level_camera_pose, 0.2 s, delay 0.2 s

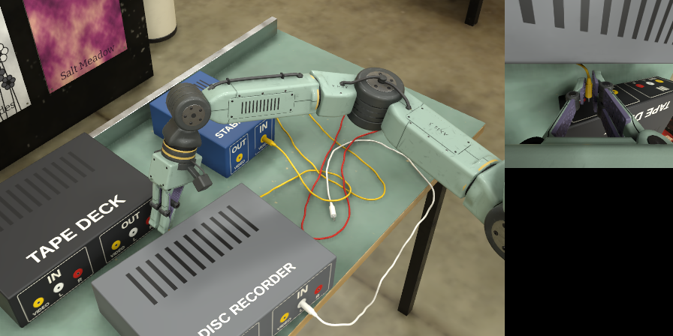R -183 961 840, -25 93 -28, -63 -37 -68, 10. Base. Camera 1038, -1 70 72, 100 1 0
R454740460475593472437463432010 B500500500

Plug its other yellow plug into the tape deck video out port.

R444745449475593472437463432000
